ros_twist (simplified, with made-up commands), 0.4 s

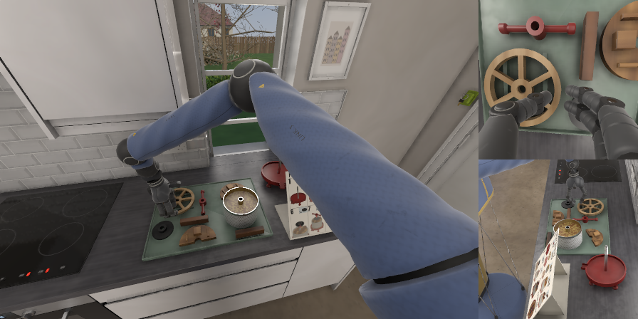R 672 302 975, 9 -10 -99, -99 -15 -8, 22, tips 0 -23 177, 15 22 178, -15 22 178. Base. Camera 144 -1 1625, 81 -1 -58, -1 -100 0

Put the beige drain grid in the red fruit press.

twist: {linear: {x: 0.009, y: -0.001, z: -0.074}, angular: {x: 0.00, y: 0.00, z: 0.00}}
gripper: {position: 0.022}
thumb: {thumb_x: 0.000, thumb_y: 0.000, thumb_z: 0.000}
index: {index_x: 0.000, index_y: 0.000, index_z: 0.000}
middle: {middle_x: 0.000, middle_y: 0.000, middle_z: 0.000}
cmd_vel: {linear: {x: 0.000, y: 0.000}, angular: {z: 0.000}}
